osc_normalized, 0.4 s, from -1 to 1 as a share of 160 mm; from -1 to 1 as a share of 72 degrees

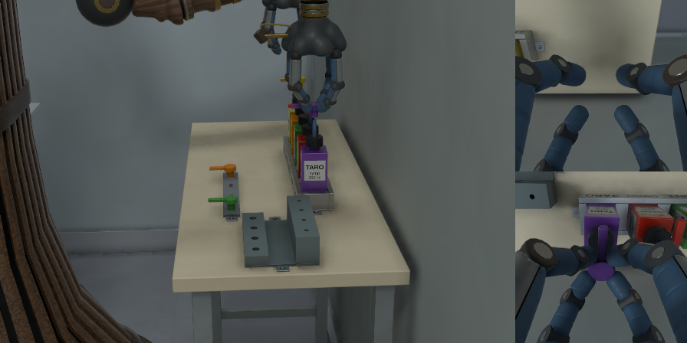R 636 -124 228, 0 0 -100, 70 71 0, 22, tips 0 -19 178, 20 1 178, -1 23 178, -22 0 178. L 619 413 247, -1 0 -100, -70 71 0, 50, tips 0 35 178, 35 0 178, 0 -35 178, -35 1 178. Base. Camera 458 -1734 656, 3 94 -34, 100 -4 -1

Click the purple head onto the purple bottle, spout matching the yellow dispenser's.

[-0.003, 0.002, -0.058, 0.000, -0.004, 0.008, 0.93, 0.000, 0.000, 0.000, 0.000, 0.000, 0.000, 0.000, 0.000, 0.000, 0.000, 0.000, 0.000, 0.000, 0.000, 0.000, 0.000, 0.000, 0.000, 0.49, 0.000, 0.000, 0.000, 0.000, 0.000, 0.000, 0.000, 0.000, 0.000, 0.000, 0.000, 0.000, 0.000, 0.000, 0.000]
